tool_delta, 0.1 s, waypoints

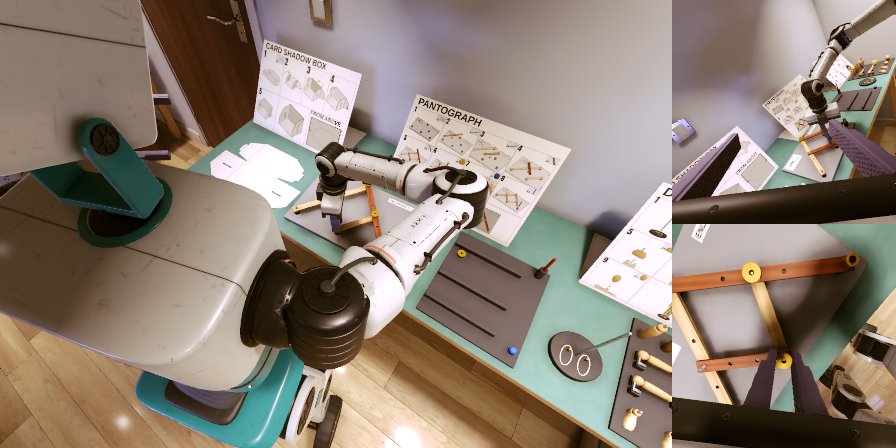R -30 774 529, 0 100 0, -16 0 -99, 21. L -392 442 570, 96 19 19, 12 32 -94, 128. Base. Camera 835, -4 82 56, 100 4 0

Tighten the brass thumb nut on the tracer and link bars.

R500500500500500554492 L500500501500500500500 B500500500
